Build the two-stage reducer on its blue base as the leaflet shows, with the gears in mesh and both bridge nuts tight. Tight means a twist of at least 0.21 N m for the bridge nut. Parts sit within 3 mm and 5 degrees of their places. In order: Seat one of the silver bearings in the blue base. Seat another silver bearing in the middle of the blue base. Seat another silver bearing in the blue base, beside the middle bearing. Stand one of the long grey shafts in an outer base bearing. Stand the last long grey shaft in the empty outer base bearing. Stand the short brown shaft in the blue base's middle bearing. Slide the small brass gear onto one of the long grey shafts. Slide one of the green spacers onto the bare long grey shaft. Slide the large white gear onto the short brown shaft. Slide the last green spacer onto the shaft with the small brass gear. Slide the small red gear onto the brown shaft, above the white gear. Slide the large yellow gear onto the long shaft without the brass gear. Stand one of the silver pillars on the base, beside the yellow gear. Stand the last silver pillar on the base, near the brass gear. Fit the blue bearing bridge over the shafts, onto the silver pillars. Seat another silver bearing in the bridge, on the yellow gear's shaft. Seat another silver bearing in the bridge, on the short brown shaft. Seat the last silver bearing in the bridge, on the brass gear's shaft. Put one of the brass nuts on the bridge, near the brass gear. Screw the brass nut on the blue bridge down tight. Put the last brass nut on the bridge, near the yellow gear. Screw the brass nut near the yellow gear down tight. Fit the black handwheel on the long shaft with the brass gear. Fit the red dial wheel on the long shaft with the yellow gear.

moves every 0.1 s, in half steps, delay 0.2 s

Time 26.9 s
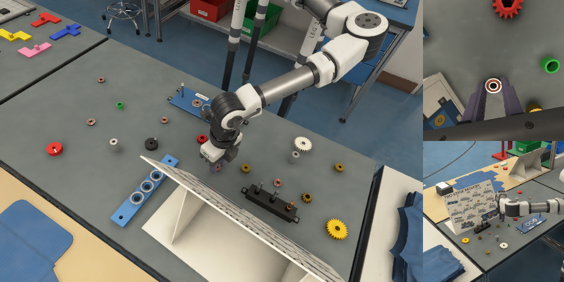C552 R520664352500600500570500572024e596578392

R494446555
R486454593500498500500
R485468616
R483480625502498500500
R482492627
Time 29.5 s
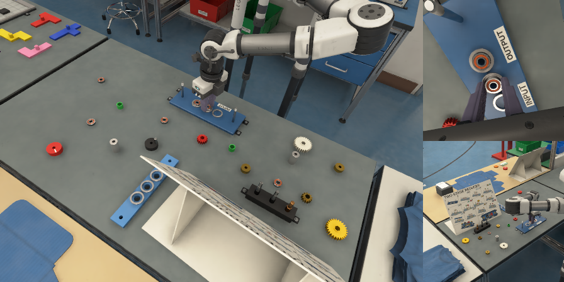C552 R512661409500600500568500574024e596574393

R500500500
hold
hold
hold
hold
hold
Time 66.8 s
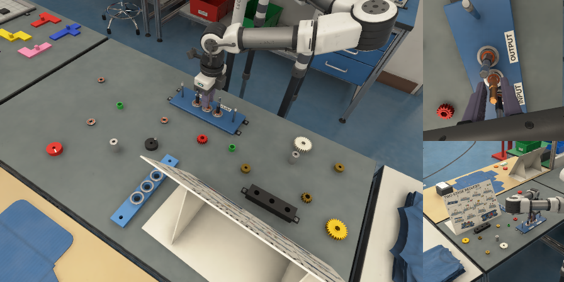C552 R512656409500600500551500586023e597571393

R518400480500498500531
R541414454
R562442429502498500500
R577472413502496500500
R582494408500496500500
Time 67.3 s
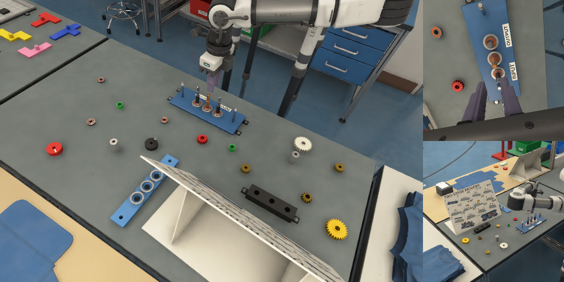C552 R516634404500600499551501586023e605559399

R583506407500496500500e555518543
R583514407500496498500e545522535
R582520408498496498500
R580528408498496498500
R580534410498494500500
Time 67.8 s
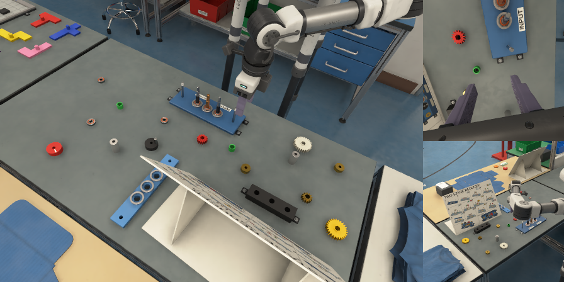C552 R535631382500600501548500588054e621561412

R580538412500494500500
R579540412500496498500
R576542411498496498500
R576542411
R577542413498498498500
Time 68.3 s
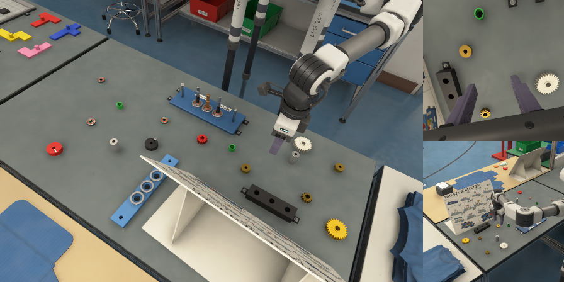C552 R560641355500600501544499590054e625568415

R575544415500496498500
R564544428
R537546457
R514538480
R501520494
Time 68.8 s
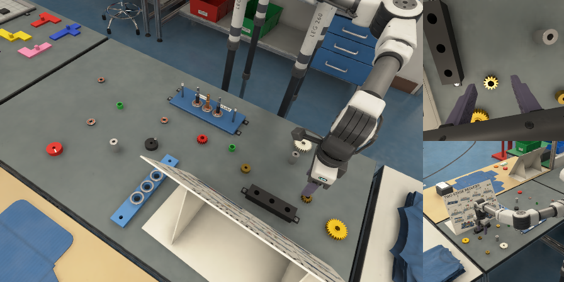C552 R580652333500600501541499591054e622576411

hold
hold
R500500500
R500504500498500500488
R498516500
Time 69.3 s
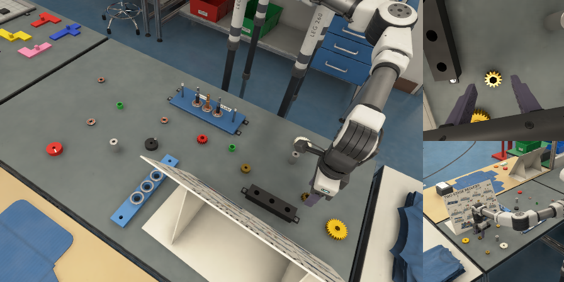C552 R582657331500600500541499591054e620579409

R498528500
R498530498
R500522500
R500512500
R500506500
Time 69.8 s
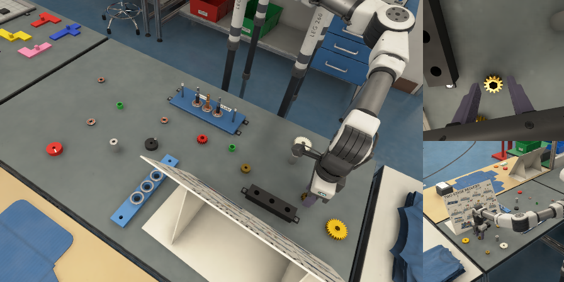C552 R581662331500600500541500591042e620582409

hold
R500500500500500500460
R500500500500500500460
R500500500500500500460
R500500500500500500464
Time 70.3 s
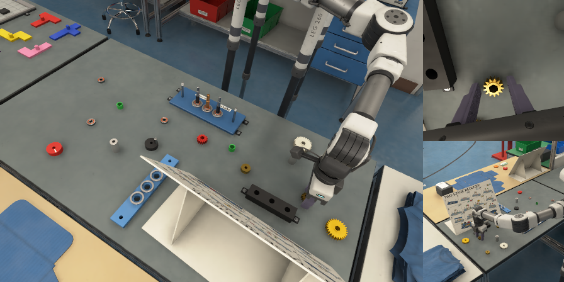C552 R581664331500600500541500591042e620582409

hold
hold
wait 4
R497478503
R489454513
R468446540
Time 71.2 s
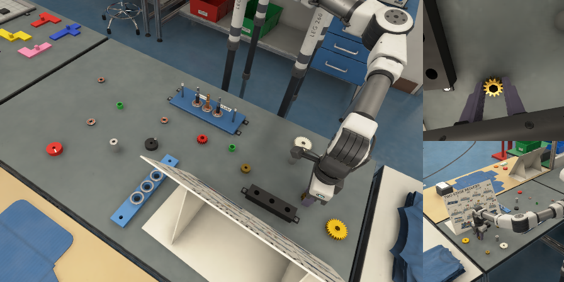C552 R581664331500600500541500591028e620582409

R444450568
R431456583e519474520
R426460589
R424460591
R424462591
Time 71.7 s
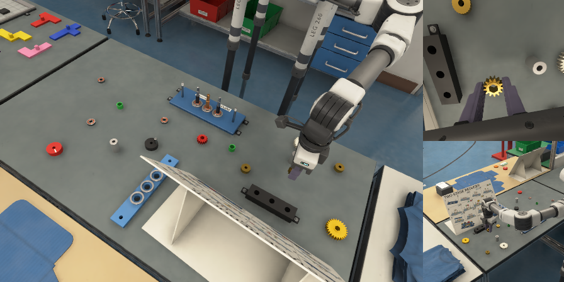C552 R569651346501600499541501591028e625574414

R424464591502500502500
R422468592
R422474592
R421480594
R421486596
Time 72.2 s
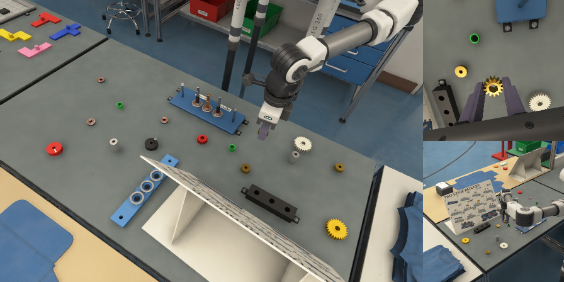C552 R550642368500600499541501591028e625567415

R421492596e461498464
R421498594
R427502586
R447506563502500500500
R466510541
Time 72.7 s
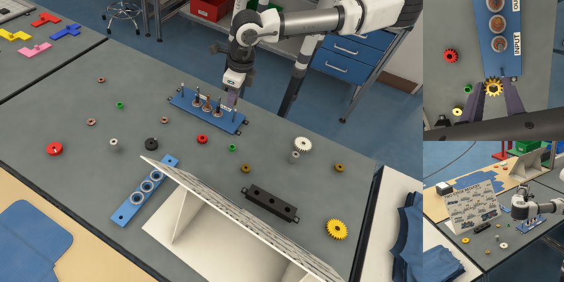C552 R529639393500600499541501591028e616564407

R484508520
hold
hold
hold
R500520500
R500540500
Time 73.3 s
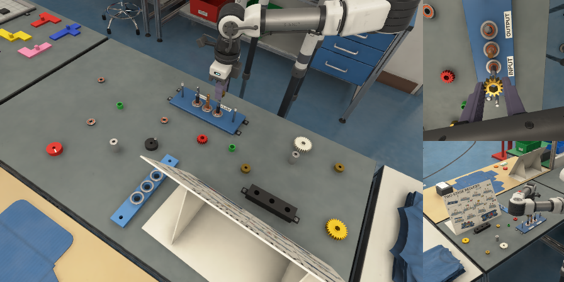C552 R520640403500600500541500591028e609565401

R500546500
R500542500
R500526500
hold
hold
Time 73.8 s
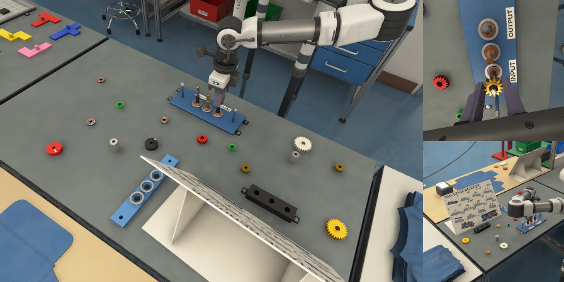C552 R520649404500600500541500591028e608569400

hold
R500502500
R500506500
R500510500
R500510500
R500510500
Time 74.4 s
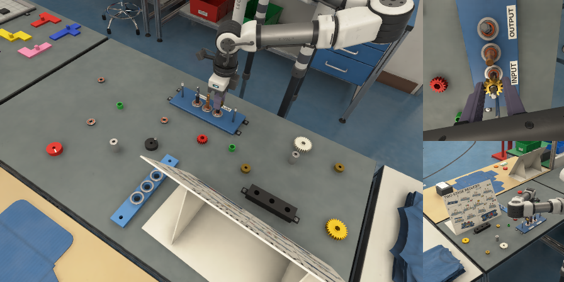C552 R520651403500600500541500591028e608570399

R500510500
R500510500
R500510500
R500510500
R502510500
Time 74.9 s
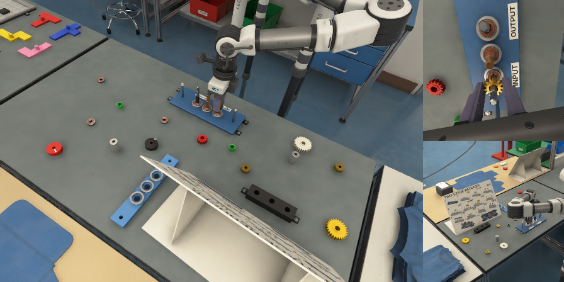C552 R520654403500600500541500591028e607572399

R502510500
R500512500
R500512500
R500510500
R500510500
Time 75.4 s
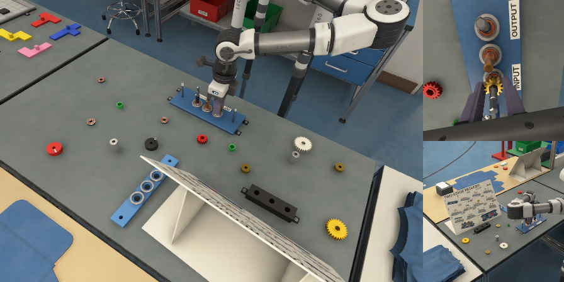C552 R521657403500600500541500591028e607573399

R500510500
R500508500
hold
hold
R500500500
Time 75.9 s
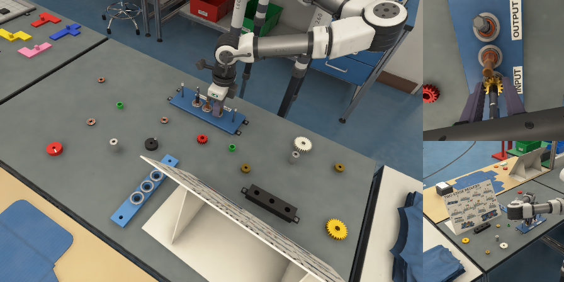C552 R521659403500600500541500591028e607575398

hold
hold
hold
R500500500500500500512
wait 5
R500492500
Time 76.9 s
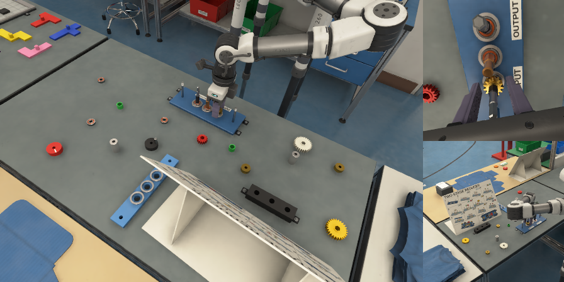C552 R521659403500600500541500591040e607575398

R500474500
R502448498
R503418495
R504398489
R508392473
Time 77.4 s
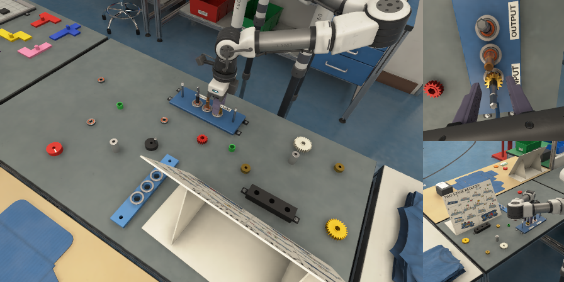C552 R521653403500600500541500591040e607571399

R516418451500500500504
R523474423
R530528405
R530564407
R526578416
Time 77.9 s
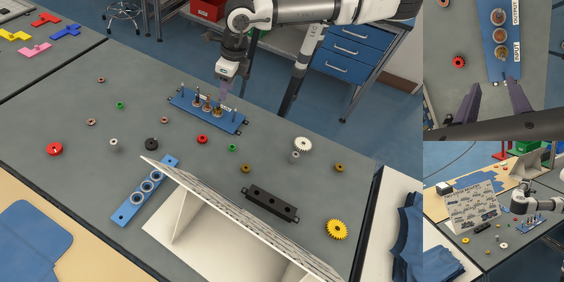C552 R523632395500600499541501591040e612560405

R524584425e498556490
R519580440
R510566465
R505544485
R502522498
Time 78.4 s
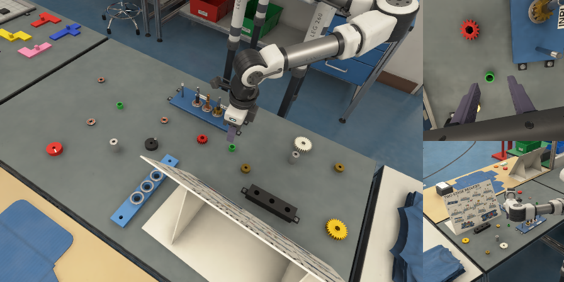C552 R531652372500600500541500591044e613572403

R500506500
hold
hold
R500512500500500500488
R500526500
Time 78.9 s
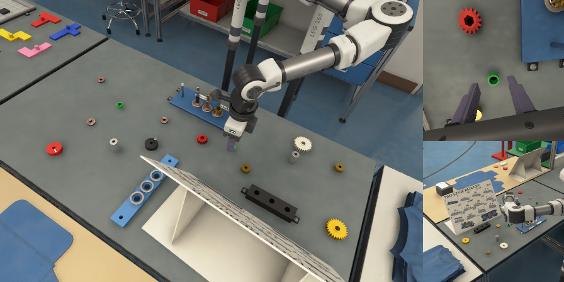C552 R531658370500600500541500591044e612575402

R498530500
R498526500
R500516500
R500508500
R500502500
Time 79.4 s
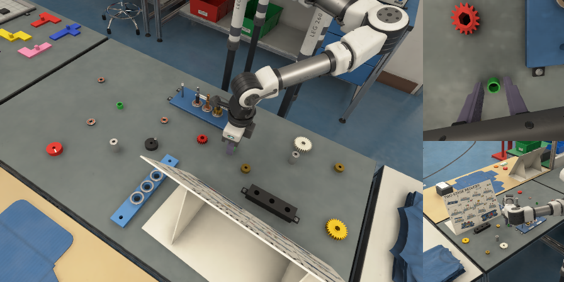C552 R531664370500600500541500591032e611578402

hold
R500500500500500500468
R500500500
hold
hold
hold
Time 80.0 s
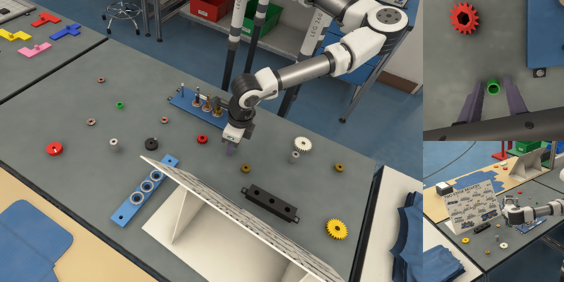C552 R531664370500600500541500591025e611579402

hold
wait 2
R498478502
R494452512
R476436538500502500500
R457434565500506500500
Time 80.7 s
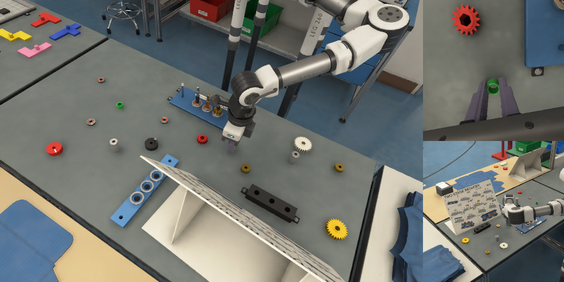C552 R531663370500600500541500591018e611578402

R447436582502508500500
R444440589502508500500
R441448593502508500500
R440456598502508500500e451486472
R438472598500508500500
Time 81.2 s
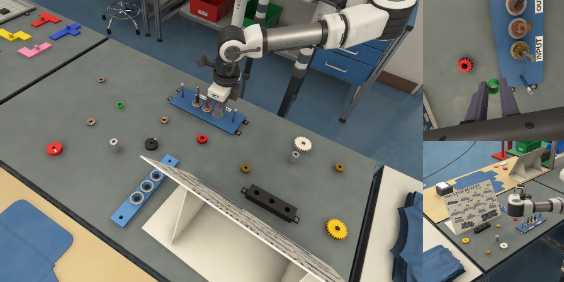C552 R519644389500600499546500589018e607568399

R439488594500506502500
R455502572
R473510543502502500500
R488508519
hold
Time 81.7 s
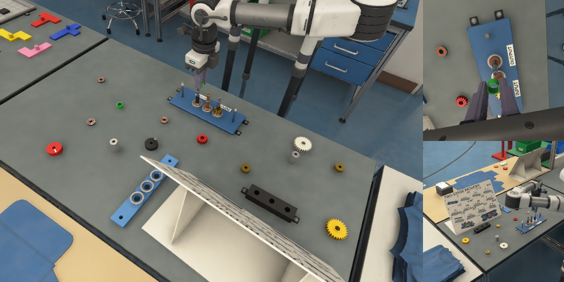C552 R504639412500600499551500586018e591565391

hold
R500500500
R500502500
R500514500
R500526500
R500534498
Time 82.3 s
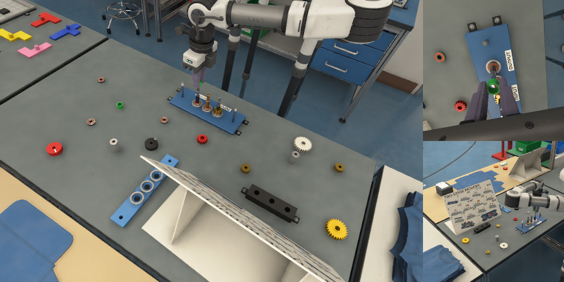C552 R503640414500600500551500586018e589566390

R500536498
R500532500
R500526500
R500516500
hold
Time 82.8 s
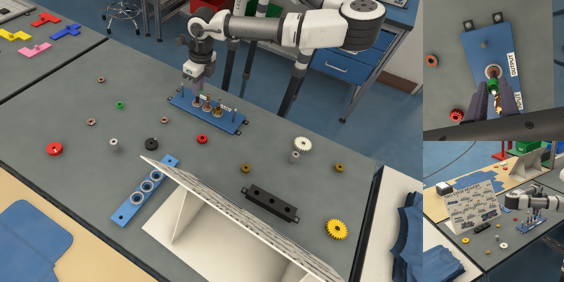C552 R503649414500600500551500586018e588570389

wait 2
R500502500
R500506500
R500510500
R500512500
R500512500
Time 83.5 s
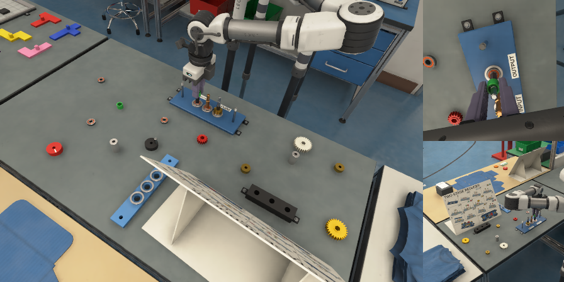C552 R503651414500600500551500586018e587572389

R500510500
R500510500
R500510500
R500510500
R500510500
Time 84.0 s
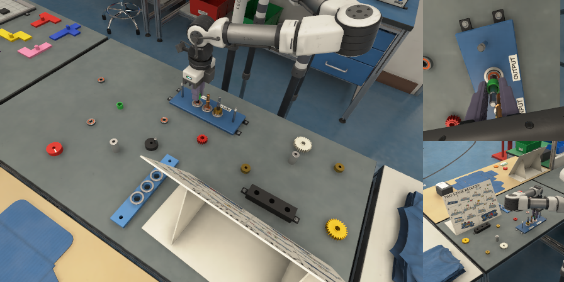C552 R503654413500600500551500586018e587573389

R500512500
R500512500
R500510500
R500510500
R500510500
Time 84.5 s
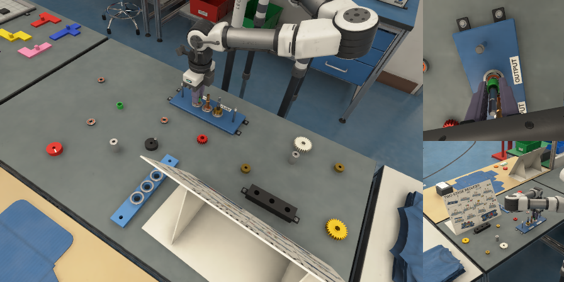C552 R503657414500600500551500586018e587575389

R500512498
R500508498
hold
hold
R500500500
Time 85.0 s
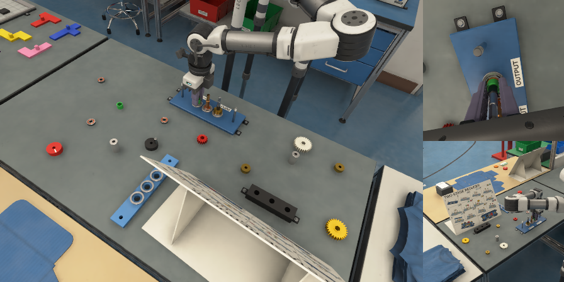C552 R503659414500600500551500586018e586576389

hold
hold
hold
R500500500500500500512
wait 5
R500494500
R500474498
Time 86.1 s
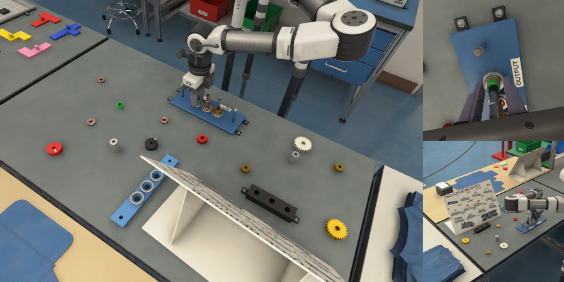C552 R503659414500600500551500586030e586576389

R511452493500498500540
R534432486500496500540
R560434474500492500540
R586460462500490500540
R602488454500488500540
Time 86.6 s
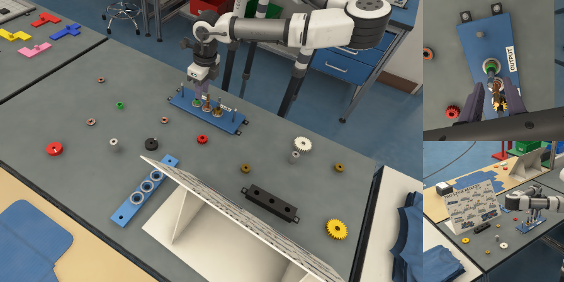C552 R508648411500600500549500587033e591570391

R608498451500486500528
R608500451500486500500e602496586
R608502451500486500500
R608502451500484500500
R608500451500484500500
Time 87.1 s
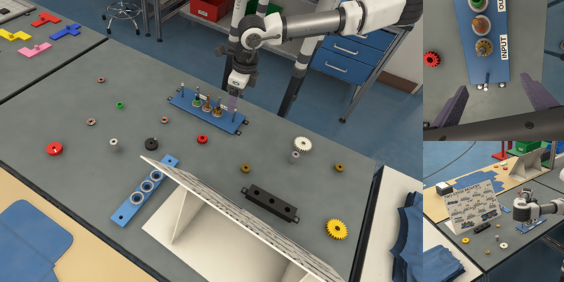C552 R536645399500600500538500592082e620564410

R608500451500484498500
R608500451500484498500
R608502451500486500500
R608504451500488500500
R600516455500488498500
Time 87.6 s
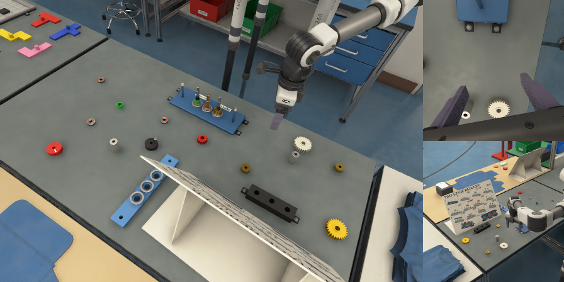C552 R565645386499600500524500597082e637562433

R584544462500488498500
R561562472498492500500
R533558484498496500500
R511542495500498498500
R500520500500498498500
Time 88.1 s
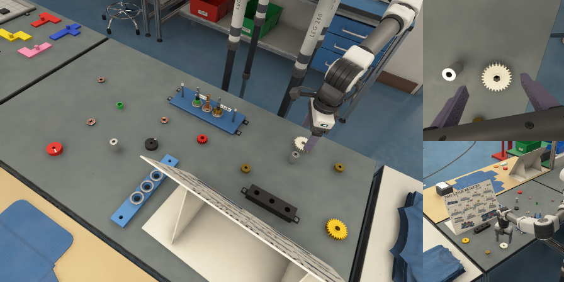C552 R588655376499600500515500599082e642567443

R498506500
hold
hold
R501510504500504500488
R502520510500506498500e503516505
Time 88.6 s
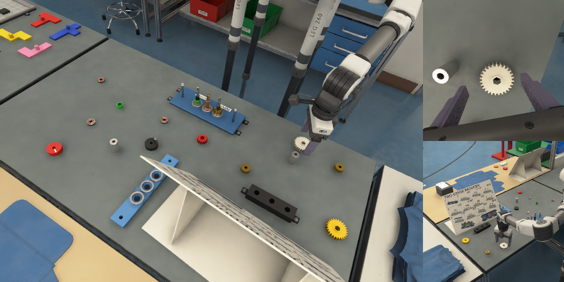C552 R588659376500600500514500599082e642570442

R502526508
R500524502
R500516500
hold
R500502500
